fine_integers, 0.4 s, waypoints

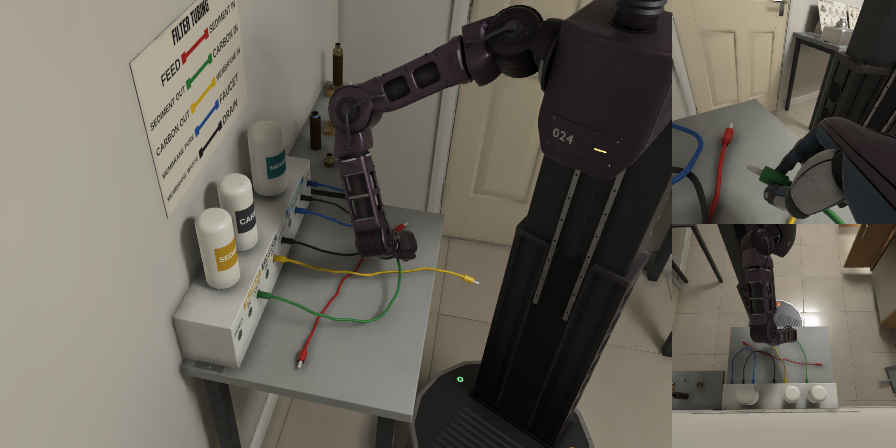R 142 -330 877, -25 -46 -85, -87 50 -2, 3, tips 13 29 104, 14 51 105, 5 38 53, -8 35 48, -18 35 43. Base. Camera 984 239 1851, -56 -49 -67, -66 75 0
14163,-32961,87748,13191,-22919,3985,307,1344,2871,10418,1352,5090,10498,545,3787,5285,-827,3461,4788,-1827,3455,4328,0,0,0

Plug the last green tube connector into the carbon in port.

15838,-33496,88906,14238,-22683,4098,0,1499,3957,10117,1527,4077,10186,544,3806,5264,-827,3561,4688,-1801,3458,4309,-5,8,-1
